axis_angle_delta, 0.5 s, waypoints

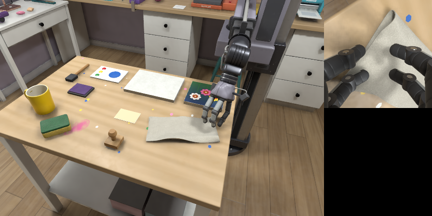R 74 723 788, 11 52 -85, 45 73 51, 29, tips 18 -23 146, 18 23 147, -18 22 147, -18 -21 146. Camera 72 1314 1340, 24 -71 -66, -94 -33 1

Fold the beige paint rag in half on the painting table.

position: -0.1 -0.3 1.8; rotation: 0.98 -0.19 0.00 7.4; gripper: 2.9; thumb: 0.0 0.0 0.0; index: 0.0 0.0 0.0; middle: 0.0 0.0 0.0; ring: 0.0 -0.3 0.1
